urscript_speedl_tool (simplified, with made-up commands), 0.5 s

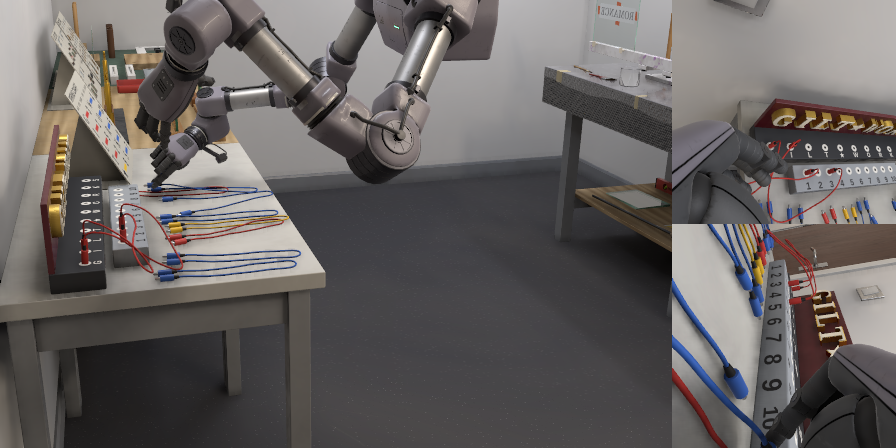R -443 609 2011, -71 68 -17, -1 -26 -97, 0, tips 12 36 125, 21 56 127, 5 44 67, -12 41 59, -27 39 53. L -256 279 1373, 17 46 87, 83 -55 13, 96, tips 15 12 123, 26 -105 124, 5 -106 125, -16 -106 122, -40 -102 103. Base. Camera 648, 0 34 94, 100 0 0

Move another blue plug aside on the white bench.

right: speedl(in_tool([0.077, 0.024, -0.046, -0.05, 0.03, -0.05]), a=5)
right: rq_move(254)
right: set_thumb([0.000, 0.000, 0.000])
right: set_index([0.000, 0.000, 0.000])
right: set_middle([0.000, 0.000, 0.002])
right: set_ring([0.000, 0.000, 0.000])
right: set_little([0.000, -0.001, 0.002])
left: speedl(in_tool([0.000, 0.000, 0.000, 0.00, 0.00, 0.00]), a=5)
left: rq_move(0)
left: set_thumb([0.000, 0.000, 0.000])
left: set_index([0.000, 0.000, 0.000])
left: set_middle([0.000, 0.000, 0.000])
left: set_ring([0.000, 0.000, 0.000])
left: set_little([0.000, 0.000, 0.000])
set_base([0.000, 0.000, 0.000])
